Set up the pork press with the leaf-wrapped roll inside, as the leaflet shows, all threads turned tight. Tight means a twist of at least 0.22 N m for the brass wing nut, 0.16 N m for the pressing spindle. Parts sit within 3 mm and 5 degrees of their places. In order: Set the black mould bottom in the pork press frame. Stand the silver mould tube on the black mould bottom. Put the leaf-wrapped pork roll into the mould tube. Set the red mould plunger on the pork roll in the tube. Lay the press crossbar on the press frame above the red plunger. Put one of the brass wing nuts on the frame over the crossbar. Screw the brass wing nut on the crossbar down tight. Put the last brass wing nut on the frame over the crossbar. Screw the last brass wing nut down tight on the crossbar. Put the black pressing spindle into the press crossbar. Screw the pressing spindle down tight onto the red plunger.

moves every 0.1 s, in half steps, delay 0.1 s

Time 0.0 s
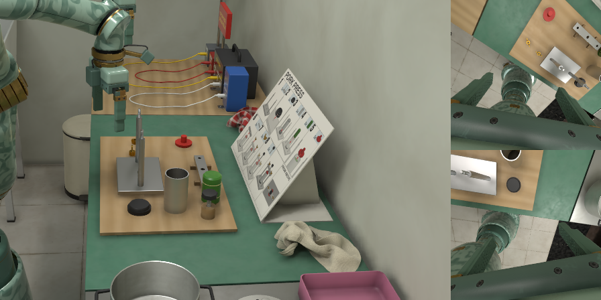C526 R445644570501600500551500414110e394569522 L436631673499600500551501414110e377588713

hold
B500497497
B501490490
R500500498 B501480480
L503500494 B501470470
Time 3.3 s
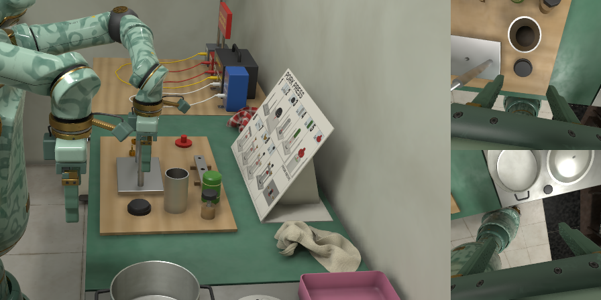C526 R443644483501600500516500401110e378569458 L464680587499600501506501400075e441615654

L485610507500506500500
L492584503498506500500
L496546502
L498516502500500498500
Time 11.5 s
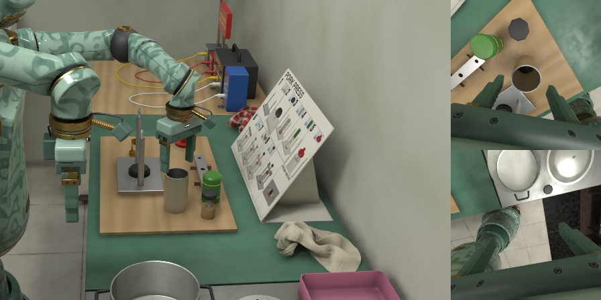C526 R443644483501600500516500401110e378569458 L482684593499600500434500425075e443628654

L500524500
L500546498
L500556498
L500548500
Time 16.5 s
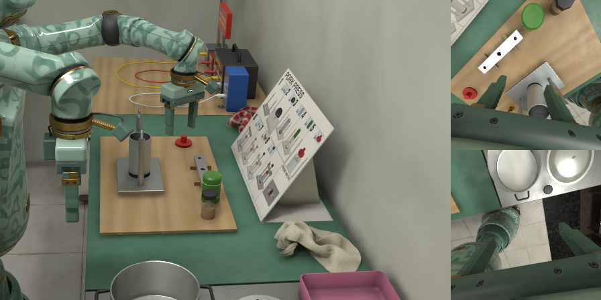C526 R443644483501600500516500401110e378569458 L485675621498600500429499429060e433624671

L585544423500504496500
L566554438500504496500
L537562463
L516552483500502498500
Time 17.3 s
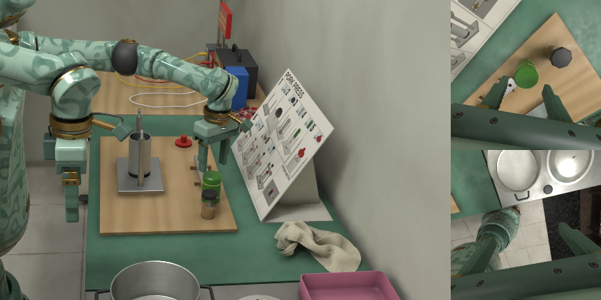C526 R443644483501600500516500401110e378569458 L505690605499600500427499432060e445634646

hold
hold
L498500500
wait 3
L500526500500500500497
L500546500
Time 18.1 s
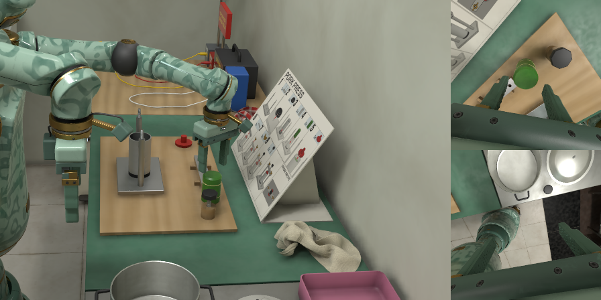C526 R443644483501600500516500401110e378569458 L504690605499600500427500432060e445634646

L500538498
L500514500500502498497
hold
L500498500500500500497
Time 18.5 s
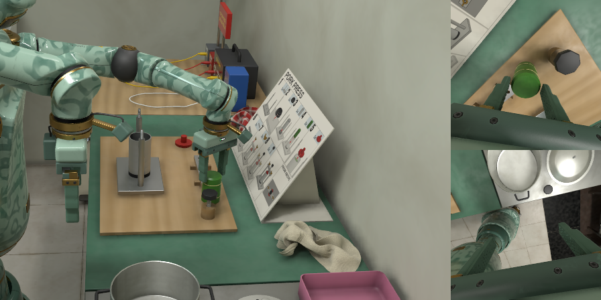C526 R443644483500600500516500401110e378569458 L505697604499600500426500433054e445638645

hold
L500498500500500500497
hold
L498500502500500500497
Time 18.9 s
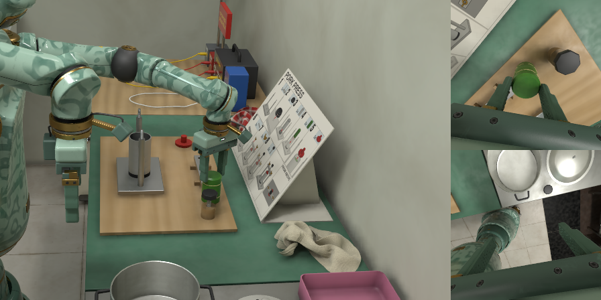C526 R443645483500600500516500401110e378569458 L505697604499600500426500433048e445638645

hold
L498494500
L498468502500502500497
L493436505500504500500
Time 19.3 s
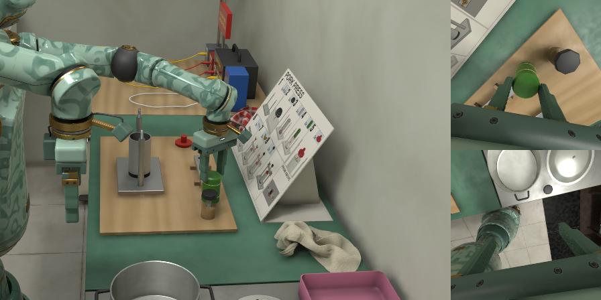C526 R443645483500600500516500401110e378569458 L505696605499600500426499433046e445638645

L478412518500508500497
L463402535500510500500
L443414553500510500497
L428430566500508500500
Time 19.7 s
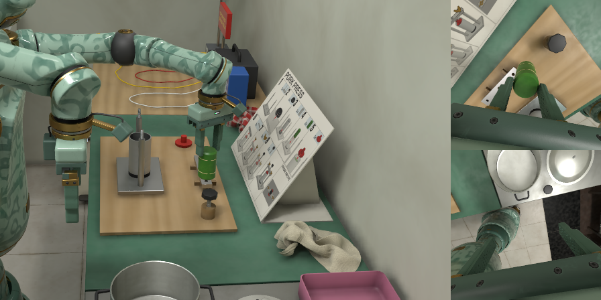C526 R443645483500600500516500401110e378569458 L501681608500600500423500436044e443630652

L415446569500508500500
L406450562500508502497
L397454549500510502500
L392454536500510502500
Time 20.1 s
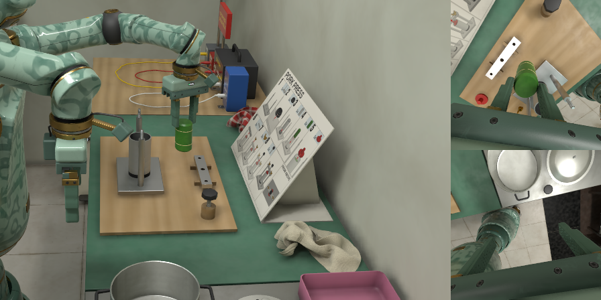C526 R443644483500600500516500401110e378569458 L482667623500600500419500442041e432622672

L389456528500508502500
L394464520500508502500
L419494513500508502500
L447520507500506502500
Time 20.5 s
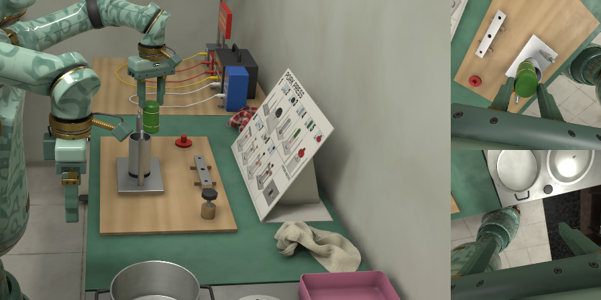C526 R443644483500600500516500401110e378569458 L460660628501600500415501447041e419616685

L476522502500504504500
L492508499
hold
hold
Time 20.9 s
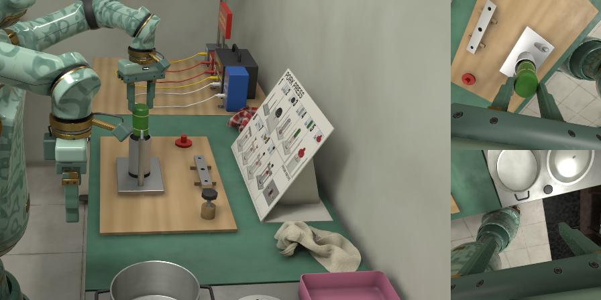C526 R443644483500600500516500401110e378569458 L456663629499600500414499449041e415618688

L500506502504500502500
L502512502506500505500
L500516500
L498516500
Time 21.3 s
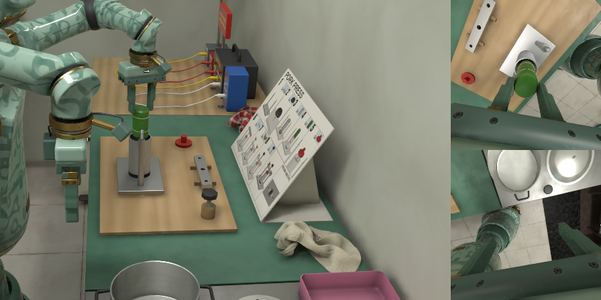C526 R443644483501600500516500401110e378569458 L456665629497600502414499449041e416618687

L498528500
L500542500
L500552500
L500554500
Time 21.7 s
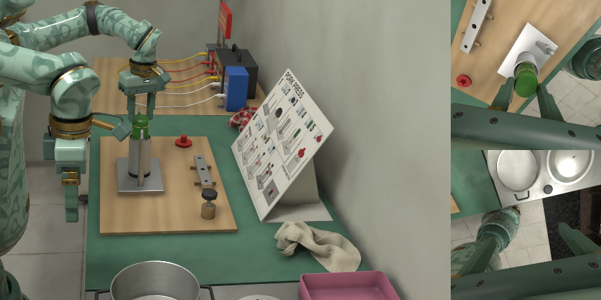C526 R443644483501600500516500401110e378569458 L456671629497600502414499449041e417621687

L498550500
L498544500e500536502
L498526500
L498508500500500498517
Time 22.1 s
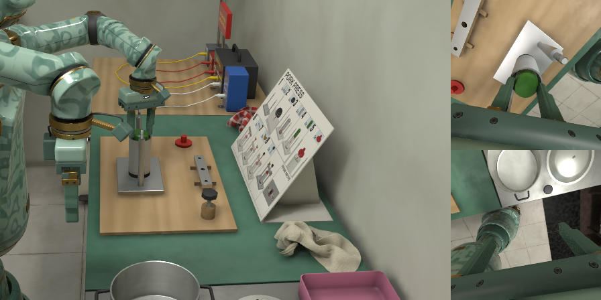C526 R443644483501600500516500401110e378569458 L456683629497600502414499449041e417629688

hold
L500500500
hold
hold
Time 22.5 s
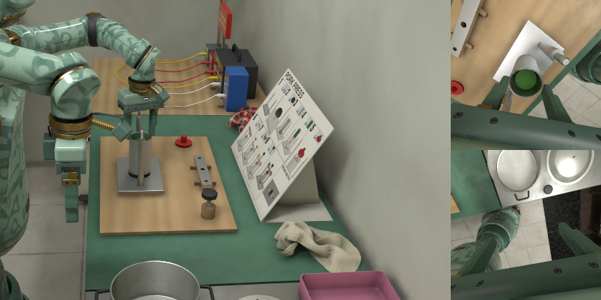C526 R443644483501600500516500401110e378569458 L456683629498600502414499449058e417630688

hold
L507472509500502500500
L520450522
L544464546500504500500
L564498572500504500500
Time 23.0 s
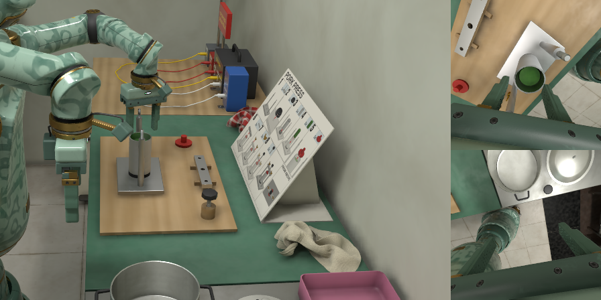C526 R443644483501600500516500401110e378569458 L458678631498600502413499450058e416627688

L572524589498504500500
L570534595498504498500
L559536598500504498500
L549536603500504498476
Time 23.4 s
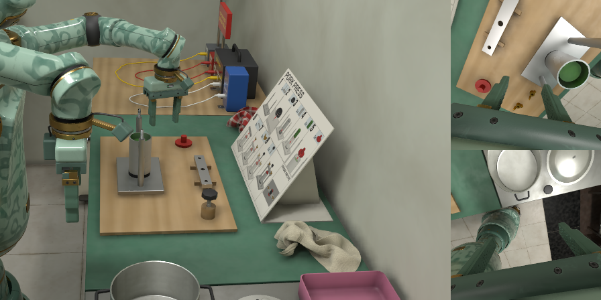C526 R443644483501600500516500401110e378569458 L472681647498600501412498453058e415631690

L538538610500504498500
L530540613500504498500
L522546610502504496500
L517554600502506496500
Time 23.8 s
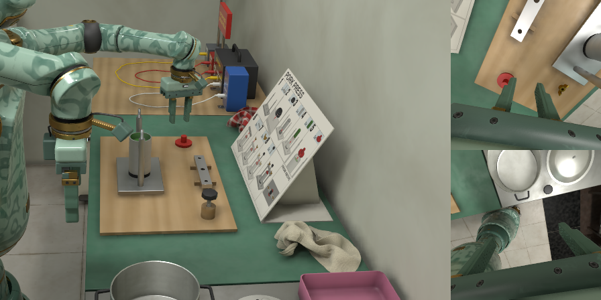C526 R443644483501600500516500401110e378569458 L480687666498600500411498455034e413637691

L510560567
L505558535500502498500
L503538512
L502514502
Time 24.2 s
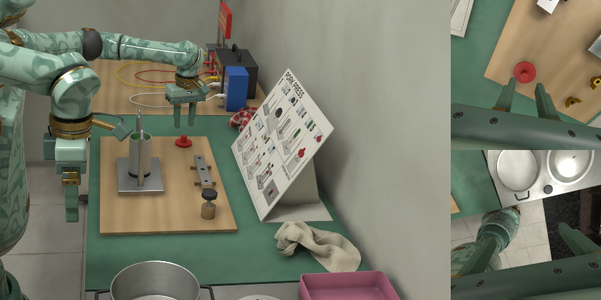C526 R443644483501600500516500401110e378569458 L483700684499600500409499458034e412643690

hold
hold
hold
hold
L500516498
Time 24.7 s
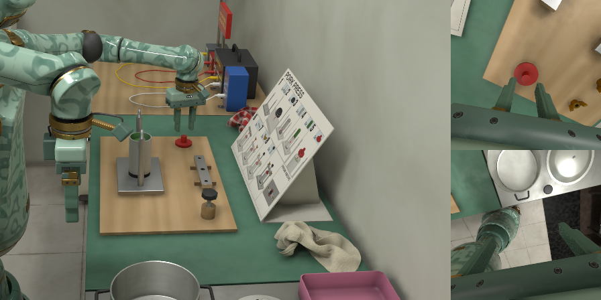C526 R443644483501600500516500401110e378569458 L484702684500600500409500458034e412644690

L500530498
L500538498
L500532500
L498520500
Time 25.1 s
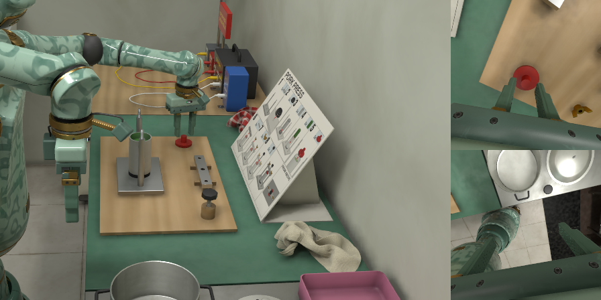C526 R443644483500600500516500401110e378569458 L484707684500600500409500458034e412646690

L500508500500502500475
hold
L500498500500500500500
hold
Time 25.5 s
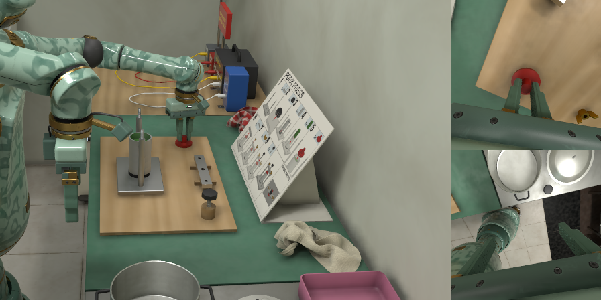C526 R443644483501600500516500401110e378569458 L484710684499600500409499459017e412647689

L498494498
L499466494500502500500
L497432488
L493406463500504500500
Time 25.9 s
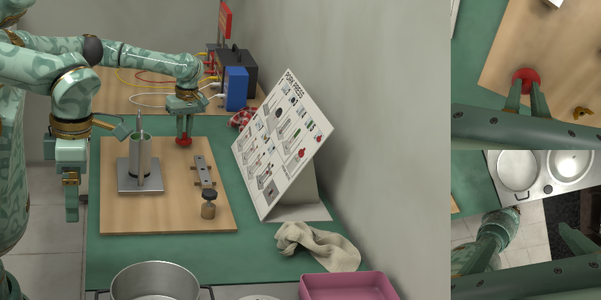C526 R443644483500600500516500401110e378569458 L484708683499600500409500459017e412646689

L488402437
L482416410500506502500
L476436393
L466450384500504502500
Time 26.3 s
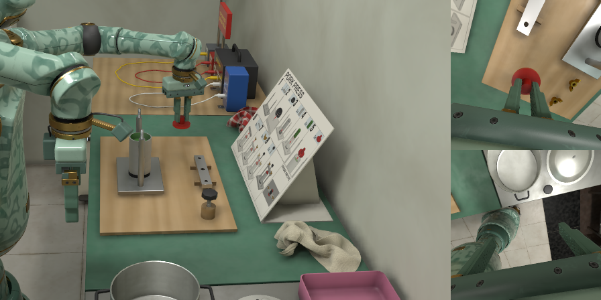C526 R443644483500600500516500401110e378569458 L481688669500600501408500462017e412638691

L456454386498504502500
L444456390498506502500
L433456395498506502500
L425456401
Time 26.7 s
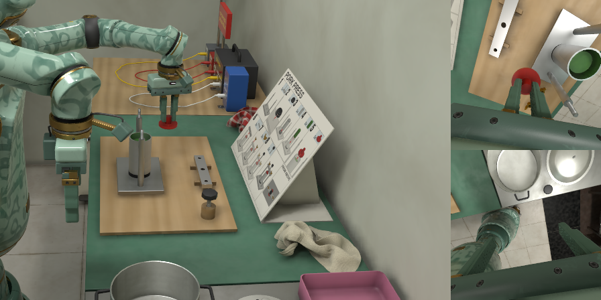C526 R443644483500600500516500401110e378569458 L471678646500600501406500465017e414632690

L422464409498504502500
L438494432500504502500
L460522456500504502500
L482524478
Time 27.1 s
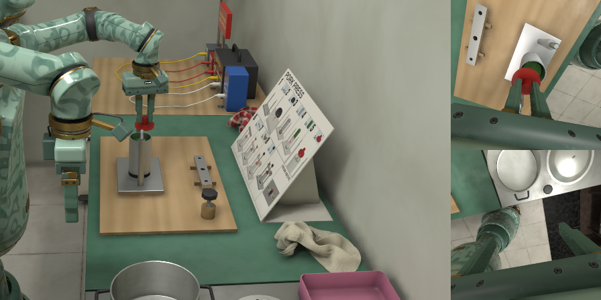C526 R443644483501600500516500401110e378569458 L458673631500600501406500467017e416626689

L493510491
hold
hold
L498508502
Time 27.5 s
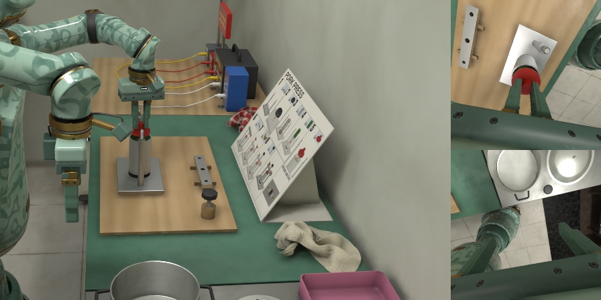C526 R443644483501600500516500401110e378569458 L456676628499600501405499468017e416628688

L498514504
L498516502
L500514500
L500514500
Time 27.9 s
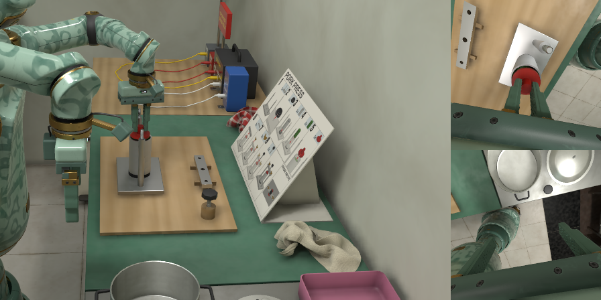C526 R443644483501600500516500401110e378569458 L456679629499600500405499468017e416629689

L500512500
L500512500
L498512500
L498508500
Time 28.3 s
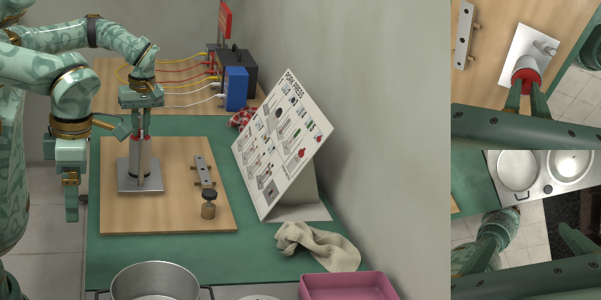C526 R443644483501600500516500401110e378569458 L456681629499600500405499468017e416631689

hold
hold
L500500500500500500512
hold
hold
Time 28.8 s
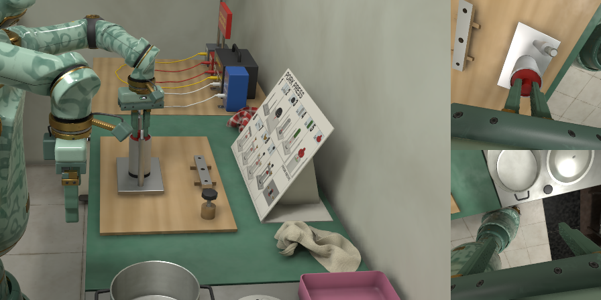C526 R443644483501600500516500401110e378569458 L456683629499600500405499468025e416632689

hold
L498492500
L500466500500502500500
L508442501500506500500
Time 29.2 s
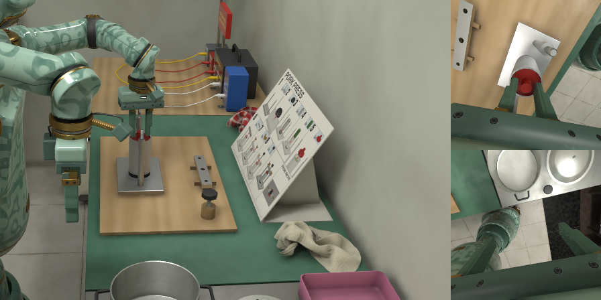C526 R443644483501600500516500401110e378569458 L456681629499600500405499468029e416632689

L540456506500508500500
L575492513500510500500
L597530517500510500500
L605552518500510500516
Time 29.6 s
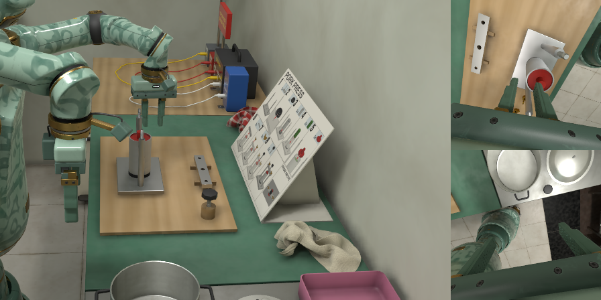C526 R443644483501600500516500401110e378569458 L466676630499600500403499474029e419628686

L605562518500508498500
L603566515500508498500
L599572515500508498500
L589578514500508498500
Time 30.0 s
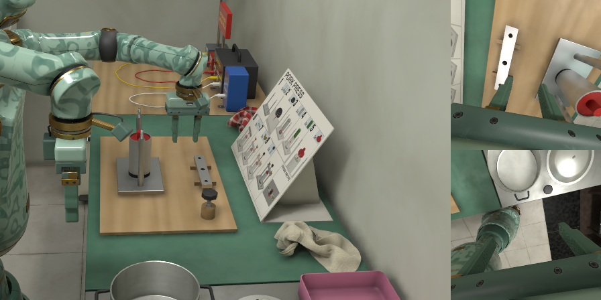C526 R443644483501600500516500401110e378569458 L488688634498600500402498480045e429637677

L557576511500508496500
L526566506500506496500
L508540503
hold
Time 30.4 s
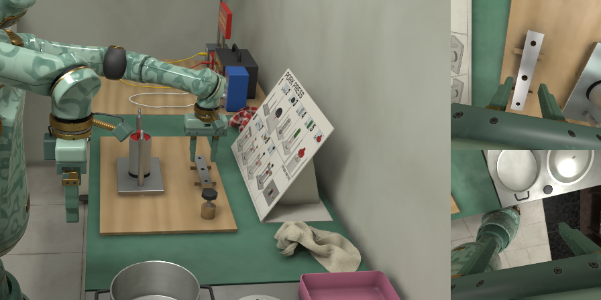C526 R443644483501600500516500401110e378569458 L498703636499600500401499485045e434646667

L500502500
hold
L498502500
L500516500
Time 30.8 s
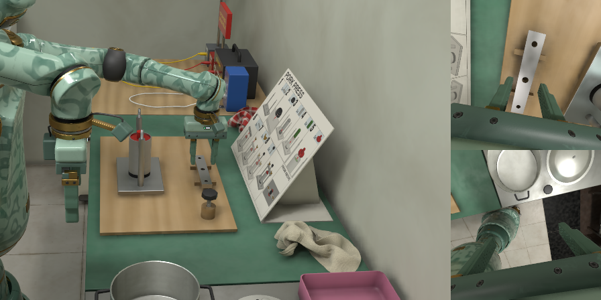C526 R443644483501600500516500401110e378569458 L499704635499600500401499485045e434647667

L502532500
L502538500
L500534500
L498520500
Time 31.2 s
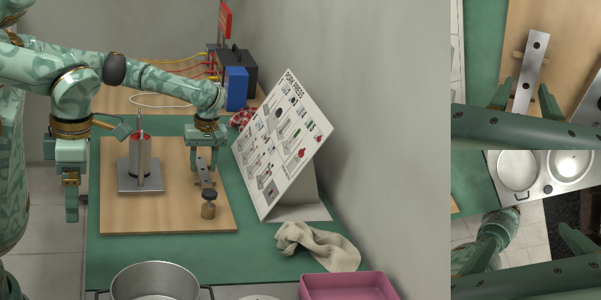C526 R443644483500600500516500401110e378569458 L499710636499600500401499485045e434650666

L498510500500500500473
hold
hold
hold
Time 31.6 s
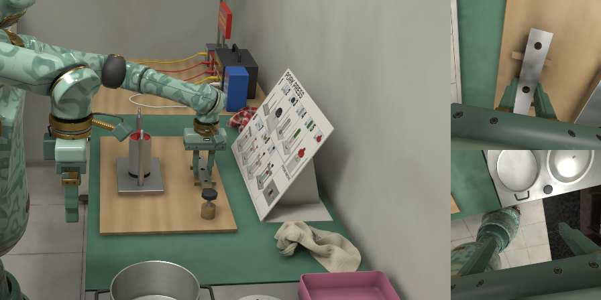C526 R443644483501600500516500401110e378569458 L499712636499600500401499485028e433652666

L498492500
L492464497
L482428496
L455404492
L429396487
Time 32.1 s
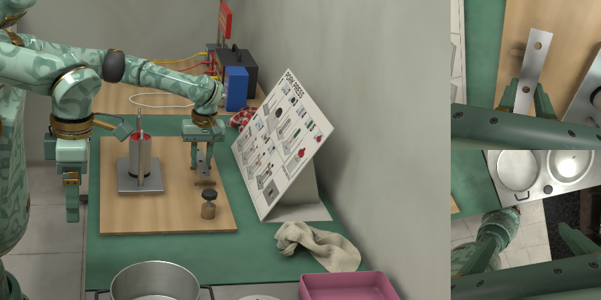C526 R443644483500600500516500401110e378569458 L496703635500600500401500485028e433649668

L413398486
L407400485
L405404485
L407408485
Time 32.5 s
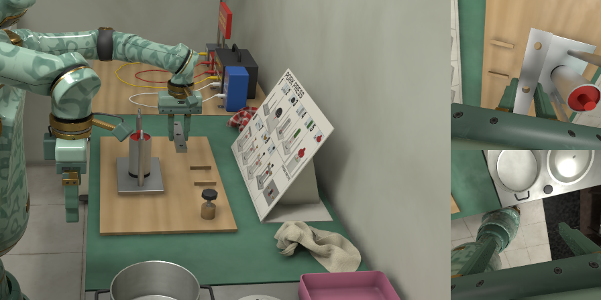C526 R443644483500600500516500401110e378569458 L481685633500600500401500485028e426637679

L421422487
L439438488
L464464495
L486484499
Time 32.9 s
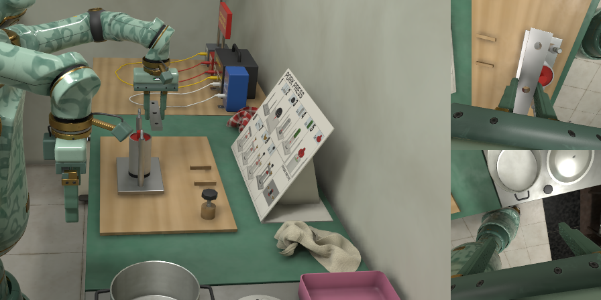C526 R443644483500600500516500401110e378569458 L464669630500600500401500485028e420626686

hold
hold
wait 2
L498494498
hold
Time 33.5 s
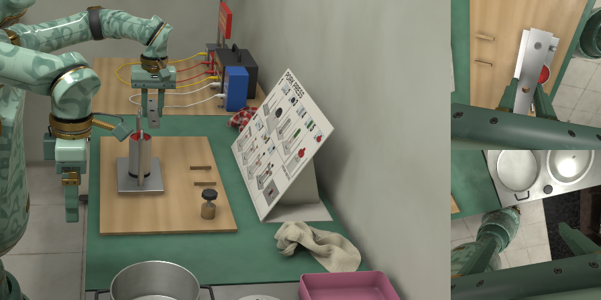C526 R443644483501600500516500401110e378569458 L463668630499600500401499485028e419625686

hold
hold
L482500496
L466502495502500500500
L462506495
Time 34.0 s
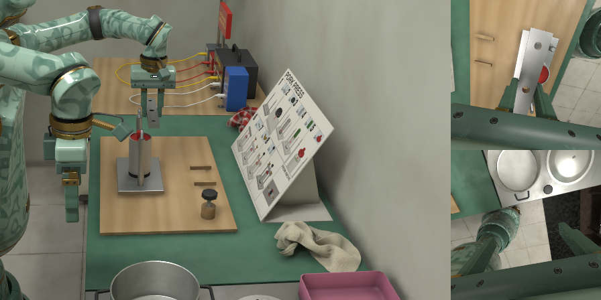C526 R443644483500600500516500401110e378569458 L462668630499600500401499485028e419624686

L468510497
L482514498
L494514499
L498516500
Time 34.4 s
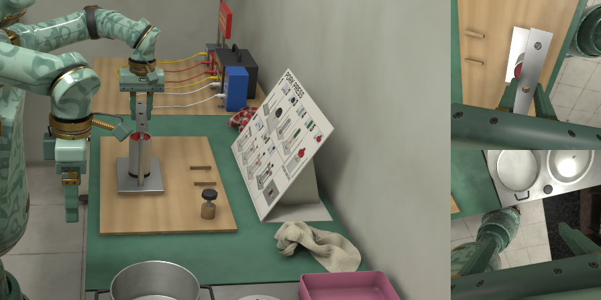C526 R443644483501600500516500401110e378569458 L456671629499600501401499485028e416625688

L498522500
L498524500
L500522500
L500514500
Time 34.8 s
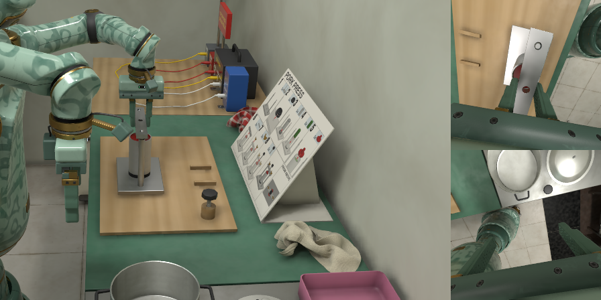C526 R443644483501600500516500401110e378569458 L456676629499600501401499485028e416628688

hold
L498500500
hold
L498502500500500500513
hold
